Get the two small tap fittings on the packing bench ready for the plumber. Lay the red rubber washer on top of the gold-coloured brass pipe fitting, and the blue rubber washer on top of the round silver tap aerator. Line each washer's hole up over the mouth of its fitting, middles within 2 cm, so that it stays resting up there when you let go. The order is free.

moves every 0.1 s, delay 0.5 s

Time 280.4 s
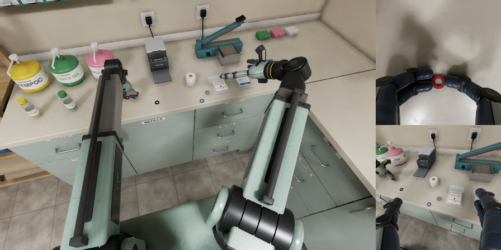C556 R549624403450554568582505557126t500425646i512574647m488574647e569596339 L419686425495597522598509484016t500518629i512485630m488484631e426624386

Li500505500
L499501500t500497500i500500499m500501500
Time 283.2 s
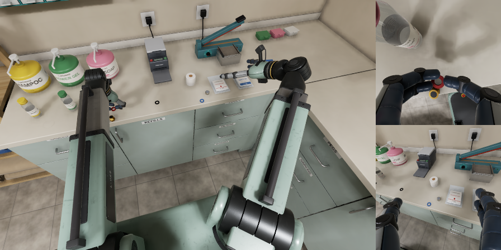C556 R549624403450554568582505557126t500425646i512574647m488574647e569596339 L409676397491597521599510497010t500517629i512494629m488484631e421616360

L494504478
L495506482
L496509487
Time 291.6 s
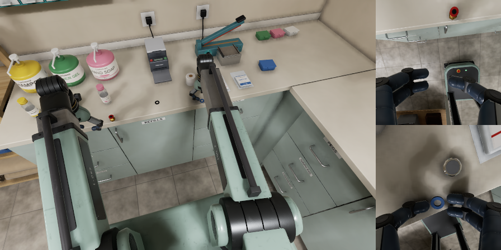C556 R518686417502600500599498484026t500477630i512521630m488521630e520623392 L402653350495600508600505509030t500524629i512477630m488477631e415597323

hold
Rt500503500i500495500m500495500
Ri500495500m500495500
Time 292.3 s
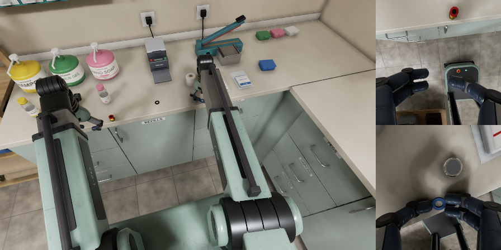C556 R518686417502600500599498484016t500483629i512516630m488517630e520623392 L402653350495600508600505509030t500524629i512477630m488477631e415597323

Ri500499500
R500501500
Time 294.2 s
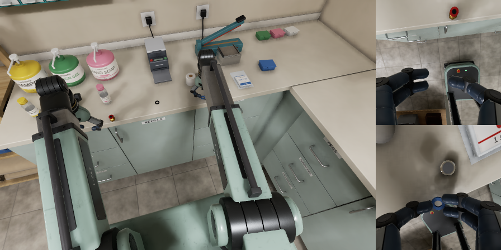C556 R520679417502600500598498483014t500483630i512513630m488514630e521617392 L402653350495600508600505509030t500524629i512477630m488477631e415596323

hold
hold
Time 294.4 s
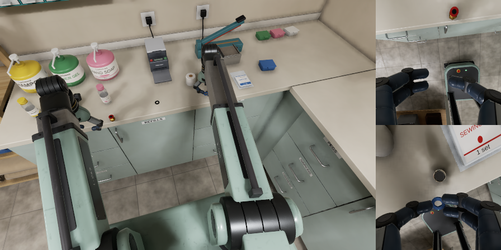C556 R524677421502600500598498480014t500483630i512513630m488514630e524615396 L402653350495600508600505509030t500524629i512477630m488477631e415596323

R500501508
R500503515501499500500
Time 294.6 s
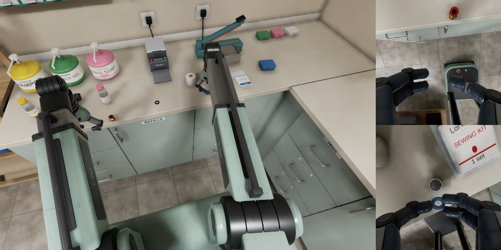C556 R525678424502600499598498478014t500483630i512513630m488514630e526616400 L402653350495600508600505509030t500524629i512477630m488477631e415596323

R500507517
R500510513
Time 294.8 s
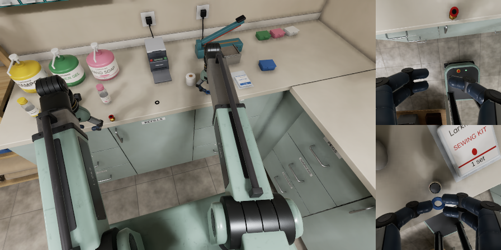C556 R526679425502600499598498478014t500483630i512513630m488514630e526617400 L402653350495600508600505509030t500524629i512477630m488477631e415597323

R500509507
R500507503
hold
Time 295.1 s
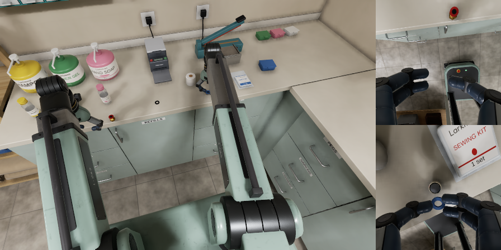C556 R526679425502600499598498478014t500483630i512513630m488514630e526617400 L402653350495600508600505509030t500524629i512477630m488477631e415597323

hold
hold
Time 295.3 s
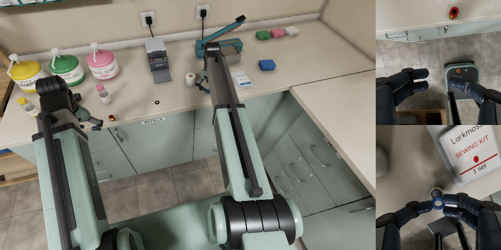C556 R526679427502600499598498478014t500483630i512513630m488514630e526618403 L402653350495600508600505509030t500524629i512477630m488477631e415597323

hold
Rt500502499i500499500m500499499
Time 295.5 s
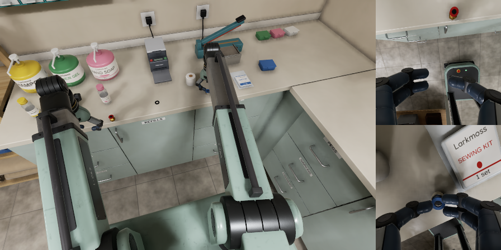C556 R526682430502600500598498479014t500483630i512513630m488514630e526619405 L402653350495600508600505509030t500524629i512477630m488477631e415597323

Rt500500501i500499500m500499500
Rt500498500i500502500m500502500
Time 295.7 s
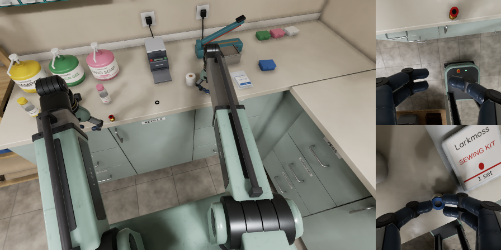C556 R526683430502600500598498479014t500483630i512513630m488514630e526620405 L402653350495600508600505509030t500524629i512477630m488477631e415597323

Rt500495500i500505500m500505500
Rt500493500i500508500m500507500
Rt500496500m500505500
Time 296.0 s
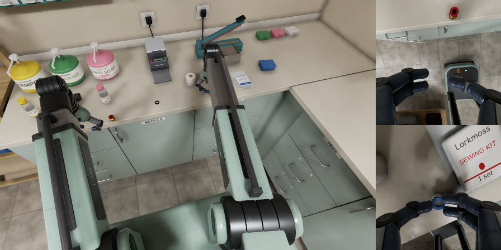C556 R526683430502600500598498479014t500483630i512513630m488514630e526620405 L402653350495600508600505509030t500524629i512477630m488477631e415597323

Rt500499500
hold
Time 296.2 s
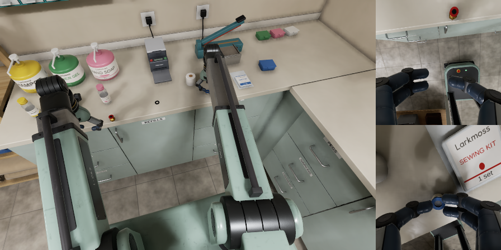C556 R526683430502600500598498479014t500483630i512513630m488514630e526620405 L402653350495600508600505509030t500524629i512477630m488477631e415597323

hold
hold
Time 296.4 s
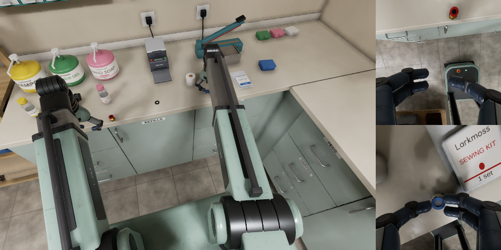C556 R526683430502600500598498479019t500480630i512516630m488517630e526620405 L402653350495600508600505509030t500524629i512477630m488477631e415597323

R500494500t500495500i500505500m500506500
R501487499t500490501i500510500m500510500
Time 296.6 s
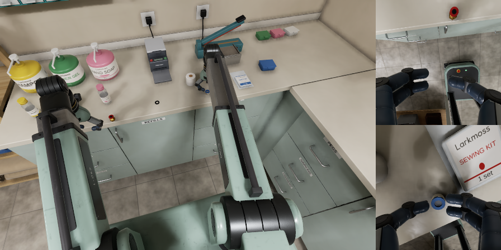C556 R526683430502600500598498479026t500477630i512520630m488520631e526620405 L402653350495600508600505509030t500524629i512477630m488477631e415597323

R501476496501500500500
R503468492502498499500
R504465486505493498500
R507467480509489497500t500499499
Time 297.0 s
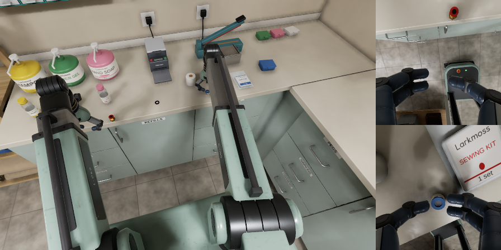C556 R526683430502600500598498479026t500477630i512521630m488521631e526620405 L402653350495600508600505509030t500524629i512477630m488477631e415597323

R508471475512485496500t500500499
R510474471513484496500
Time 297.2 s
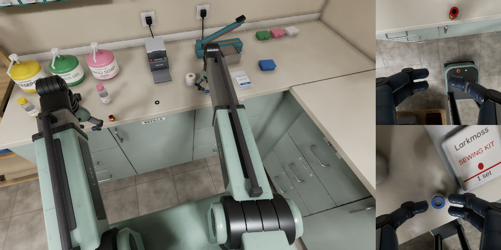C556 R526682430502600500598498479034t500474630i512525630m488525631e526619405 L402653350495600508600505509030t500524629i512477630m488477631e415597323

R512477470513483496500
R514480469513483496500
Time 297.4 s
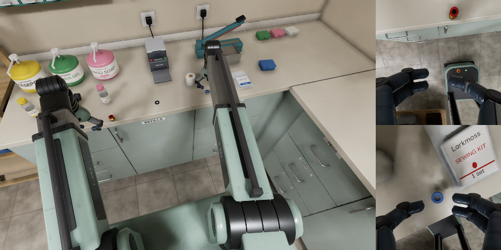C556 R526677429502600501598498479044t500468631i512530630m488530631e526615403 L402653350495600508600505509030t500524629i512477630m488477631e415597323

R515481469514484496500
R516483469514484495500
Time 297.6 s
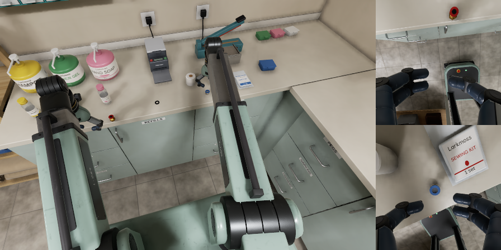C556 R527671426503600505599498485046t500467630i512531630m488530631e527610398 L402653350495600507600505509030t500524629i512477630m488477631e415597323

R516484471513485496500
R516485475511486496500
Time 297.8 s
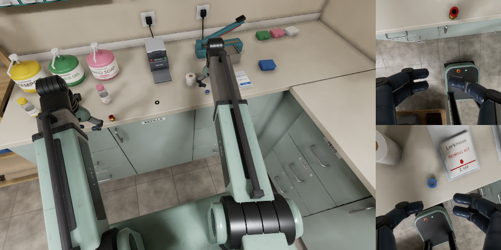C556 R529667422505599513600496493046t500468630i512531630m488531631e527607389 L402653350495600508600505509030t500524629i512477630m488477631e415597323

R515487481509488497500
R513490487507491497500
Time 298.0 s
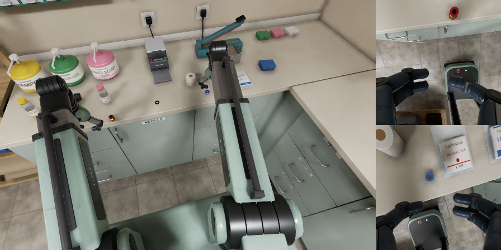C556 R531663417505598521600494503046t500468630i512531630m488531631e529605380 L402653350495600508600505509030t500524629i512477630m488477631e415597323

R508494492
L499500500
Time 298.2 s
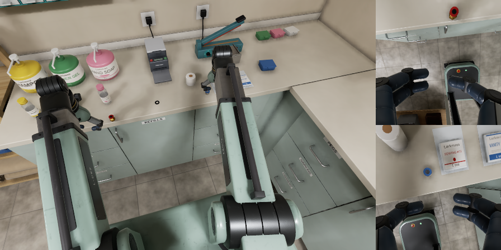C556 R533660412505595529599491511046t500468630i512531630m488531631e531604369 L402653350495600508600505509030t500524629i512477630m488477631e415597323

hold
hold
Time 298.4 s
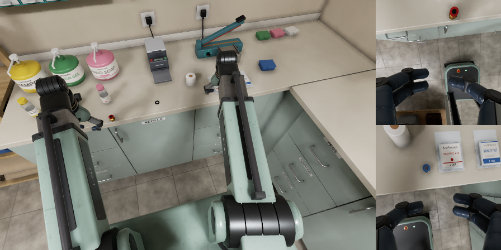C556 R536658408505593536597488519046t500468630i512531630m488531631e533603361 L402653350495600508600505509030t500524629i512477630m488477631e415597323

L500499500
hold
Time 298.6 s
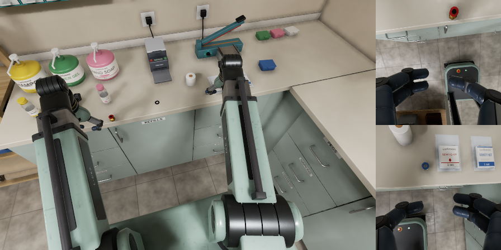C556 R538656406504592540596486523046t500468630i512531630m488531631e535603356 L402653350495600508600505509030t500524629i512477630m488477631e415597323

hold
hold
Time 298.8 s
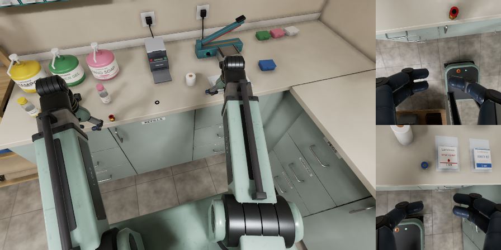C556 R539655404504591542595484526046t500468630i512531630m488531631e536603354 L402653350495600508600505509030t500524629i512477630m488477631e415597323

hold
hold
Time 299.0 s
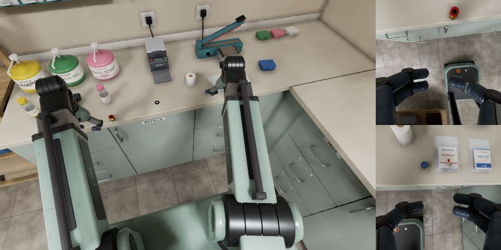C556 R539655404504591542595484526046t500468630i512531630m488531631e536603354 L402653350495600508600505509030t500524629i512477630m488477631e415597323

hold
hold
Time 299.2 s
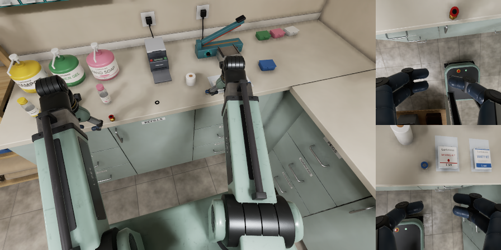C556 R539655404504591542595484526046t500468630i512531630m488531631e536603354 L402653350495600508600505509030t500524629i512477630m488477631e415597323

hold
hold
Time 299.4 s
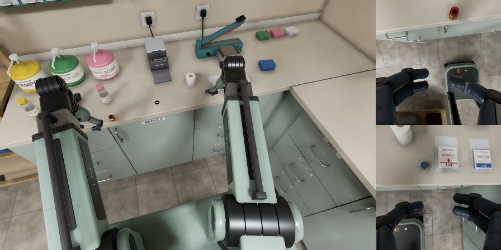C556 R539655404504591542595484526046t500468630i512531630m488531631e536603354 L402653350495600508600505509030t500524629i512477630m488477631e415597323

hold
